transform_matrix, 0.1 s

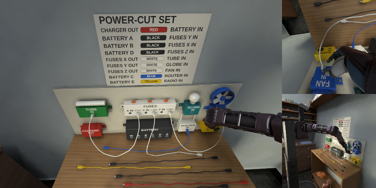R 538 -479 995, 58 -79 -21, 0 26 -97, 12, tips 13 23 104, 13 56 105, 6 37 56, -8 36 49, -18 35 44. Base. Head -8 38. Camera 138 -15 1517, 78 -11 -61, -14 -99 0
matrix: -0.817 0.005 0.577 0.538 -0.556 0.259 -0.790 -0.479 -0.153 -0.966 -0.209 0.995; gripper: 0.012; thumb: 0.013 0.023 0.104; index: 0.013 0.056 0.105; middle: 0.006 0.037 0.056; ring: -0.008 0.036 0.049; little: -0.018 0.035 0.044
base: 0.000 0.000 0.000
head: -0.136 0.656

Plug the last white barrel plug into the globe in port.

matrix: -0.852 0.117 0.510 0.489 -0.457 0.309 -0.834 -0.455 -0.256 -0.944 -0.210 1.002; gripper: 0.013; thumb: 0.013 0.021 0.104; index: 0.013 0.058 0.105; middle: 0.005 0.037 0.060; ring: -0.008 0.034 0.053; little: -0.018 0.034 0.047
